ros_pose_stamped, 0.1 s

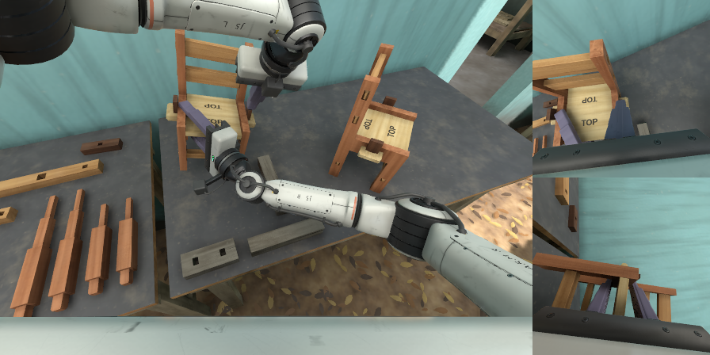R 586 197 170, 75 65 13, 4 -24 97, 39. L 616 35 182, 44 32 -84, 19 -95 -26, 0. Base. Head 0 54. Camera 143 0 524, 58 0 -81, 0 -100 0
right_pose: {position: {x: 0.5864, y: 0.1968, z: 0.1703}, orientation: {x: 0.334, y: 0.570, z: 0.713, w: 0.237}}
right_gripper: {position: 0.0392}
left_pose: {position: {x: 0.6164, y: 0.0351, z: 0.1821}, orientation: {x: -0.957, y: -0.062, z: -0.241, w: 0.151}}
left_gripper: {position: 0.0000}
base: {forward: 0.0000, left: 0.0000, turn_left: 0.000}
head: {pan: 0.000, tilt: 0.948}

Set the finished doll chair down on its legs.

right_pose: {position: {x: 0.5865, y: 0.1977, z: 0.1714}, orientation: {x: 0.327, y: 0.575, z: 0.711, w: 0.239}}
right_gripper: {position: 0.0294}
left_pose: {position: {x: 0.5945, y: 0.0232, z: 0.1912}, orientation: {x: -0.959, y: -0.061, z: -0.234, w: 0.150}}
base: {forward: -0.0001, left: -0.0001, turn_left: 0.000}
head: {pan: -0.001, tilt: 0.947}
